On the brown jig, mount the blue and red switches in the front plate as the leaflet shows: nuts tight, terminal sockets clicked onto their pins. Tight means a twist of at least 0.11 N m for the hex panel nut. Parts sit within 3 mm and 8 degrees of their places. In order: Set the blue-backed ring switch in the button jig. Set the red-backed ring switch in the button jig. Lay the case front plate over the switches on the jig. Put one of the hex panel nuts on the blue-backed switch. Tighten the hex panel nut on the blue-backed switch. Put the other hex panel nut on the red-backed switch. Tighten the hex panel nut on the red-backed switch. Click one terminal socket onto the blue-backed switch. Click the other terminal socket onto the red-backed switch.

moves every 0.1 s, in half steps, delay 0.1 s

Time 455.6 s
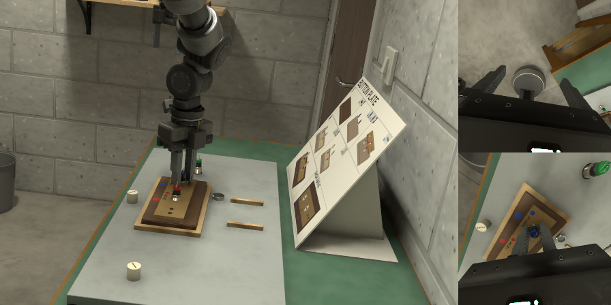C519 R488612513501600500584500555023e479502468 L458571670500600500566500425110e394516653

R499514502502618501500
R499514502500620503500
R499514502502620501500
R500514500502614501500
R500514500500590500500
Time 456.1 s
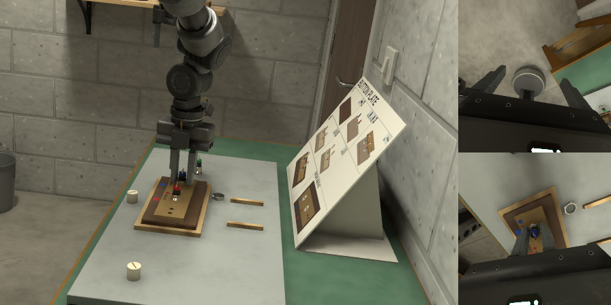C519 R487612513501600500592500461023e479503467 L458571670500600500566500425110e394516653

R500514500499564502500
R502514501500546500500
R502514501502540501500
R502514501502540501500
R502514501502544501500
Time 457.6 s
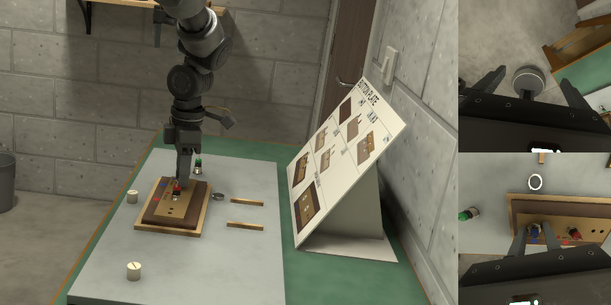C519 R487612514500600500531500405033e478503467 L458571670500600500566500425110e394516653

R501500498500388500500
R500500500500382500500
R500500500500382500500
R499498502500382500500e506492505
R500500500500380500500
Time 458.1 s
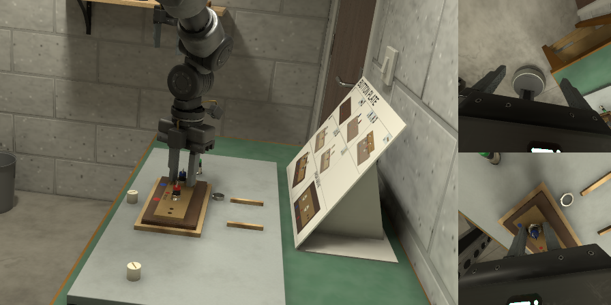C519 R487612513499600500596501472033e479503467 L458571670500600500566500425110e394516653

R500500500501380498500
R500500500500382500500
R500500500500382500500
R499500502500382500500
R500500500500380500500e505492504
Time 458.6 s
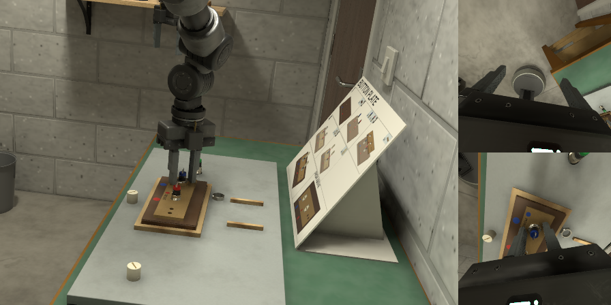C519 R488612513500600500575500566033e480502468 L458571670500600500566500425110e394516653

R500500500500380500500
R500500500500382500500
R497500500500382500500
R497500500501380498500
R500500500500380500500
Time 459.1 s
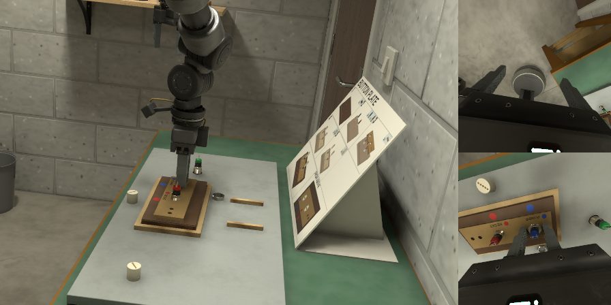C519 R487612513500600500483500599033e480501469 L458572670500600500566500425110e394516653

R500500500500382500500e505490504
R500498500500382500500
R499498502500380500500
R500500500500382500500
R500500500500382500500
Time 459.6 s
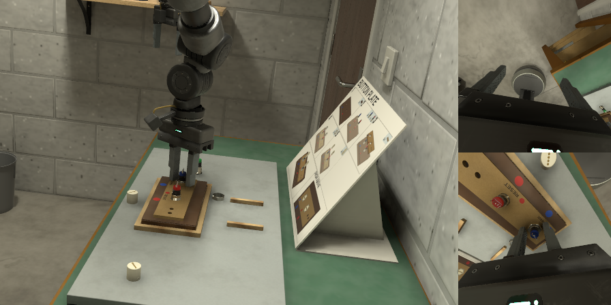C519 R488612513500600500408500539033e481500469 L458572670500600500566500425110e394516653

R500500500502382501500
R499500502500382500500e505494507
R500500500500380500500
R500500500500388500500
R500500500500426500500
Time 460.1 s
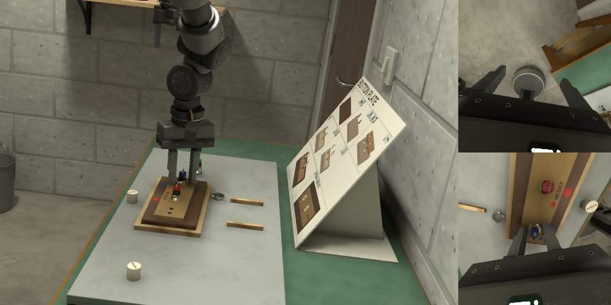C519 R488612513500600500417500444033e482498470 L458572670500600500566500425110e394516653

R500500500500468500500
hold
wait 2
R499498502500500500480
hold
R498500499
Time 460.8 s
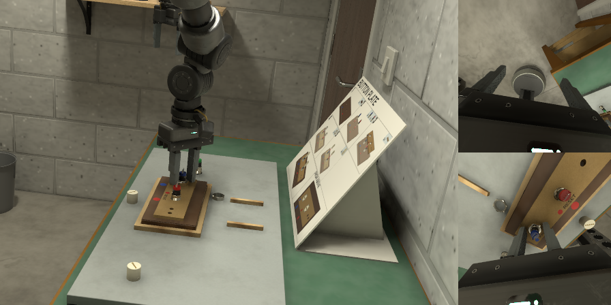C519 R488612514500600500426500432031e482498470 L458572670500600500566500425110e394516653

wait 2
R500500500
R500504500
R500512500
R500514500500524500500
R500516500500564500500
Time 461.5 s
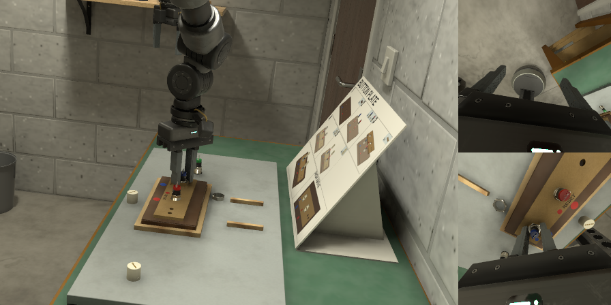C519 R487612513500600500426500433023e482498470 L458571670500600500566500425110e394516653

R500516500500596500500
R500516500502610501500e500508503
R500516500502614501500
R500514500500614503500
R498514499499614502500
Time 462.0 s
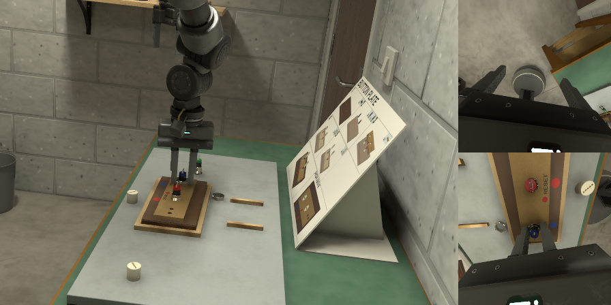C519 R488612513501600500400501509023e481499470 L458571670500600500566500425110e394516653

R498514499500612500500
R498514499500612500500
R498514499502614501500
R497514500502614501500e501508506
R497514500502614501500
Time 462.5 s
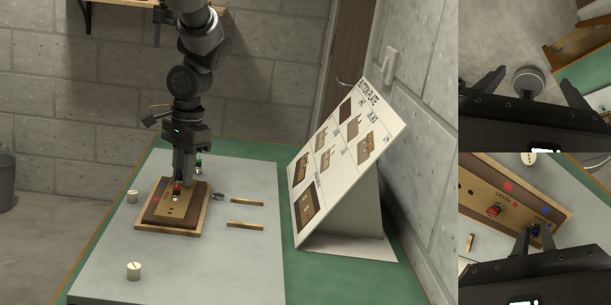C519 R488612513501600500450500586023e480501469 L458571670500600500566500425110e394516653

R497514500500612503500
R497514500500614503500
R497514500500612503500
R497514500500614500500
R499514502502614501500
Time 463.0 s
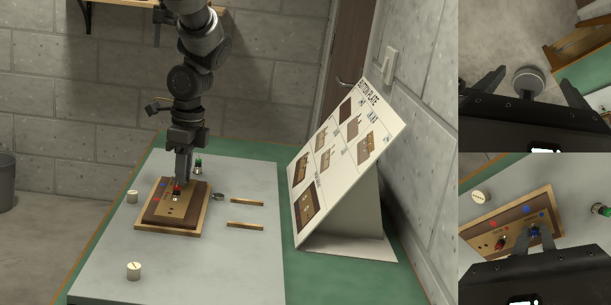C519 R488612513500600500541500591023e480502468 L458571670500600500566500425110e394516653

R499514502502614501500
R499514502502614501500e501508506
R499514502500612500500
R499514502502612501500
R499514502502614501500
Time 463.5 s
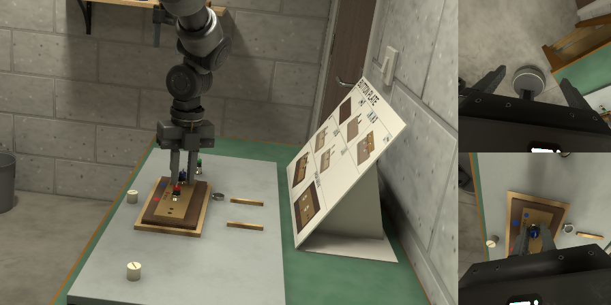C519 R488612513501600500598499520023e479503467 L458571670500600500566500425110e394516653

R499514502502608501500
R499514502502592501500
R499514502502576501500
R500514503500560503500
R500514503500540503500
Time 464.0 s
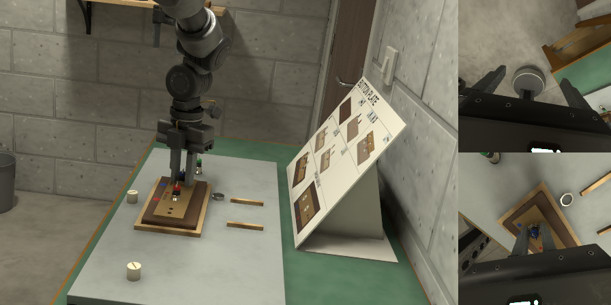C519 R487612513501600500584499445023e478504467 L458571670500600500566500425110e394516653

hold
R500514503500508500500
hold
hold
R499508502502502501500
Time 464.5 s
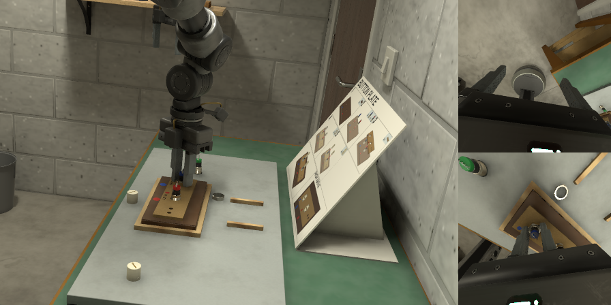C519 R487612513501600499576499435023e478504467 L458571670500600500566500425110e394516653

R500502500502502501513
R500500500
hold
R499498502
R499494502
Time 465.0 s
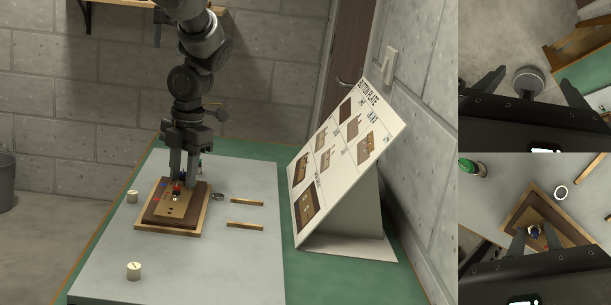C519 R488613513500600500576500435036e478504467 L458571670500600500566500425110e394516653

R500470500
R503448500500500500506
R510442500
R514454501500496500500
R514472501500486500500
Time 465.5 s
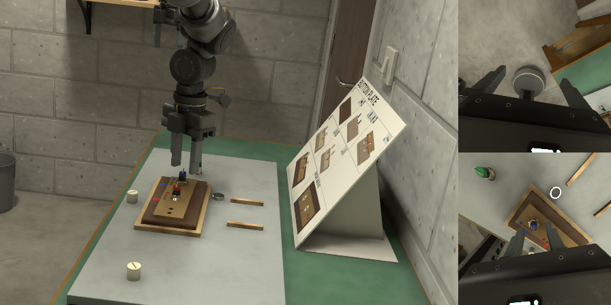C519 R489602513500600500576500435042e478499464 L458571670500600500566500425110e394516653

R512486502500474500500
R513494500500456500500
R514496499500438500500e505494507
R514496499500422500500e506488505
R514496501500414500500e506490505
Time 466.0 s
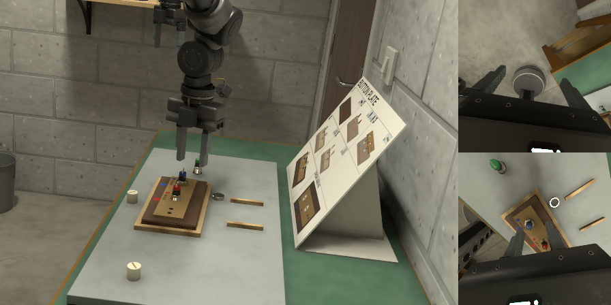C519 R492600513500600500596500472042e478497464 L458572670500600500566500425110e394516653

R516496500500412500500e503498505
R516498500500412500500
R518500500500410500500
R518502500500410500500
R517500501500410500500
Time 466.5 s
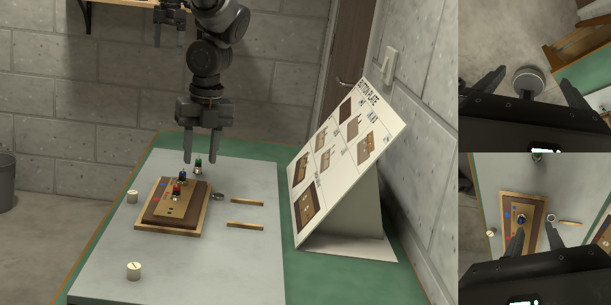C519 R497600513500600500589500545042e479497465 L458571670500600500566500425110e394516653

R517500501498410499500
R517500501500412500500
R518500500500412500500
R517500498500412500500
R517500498501410498500
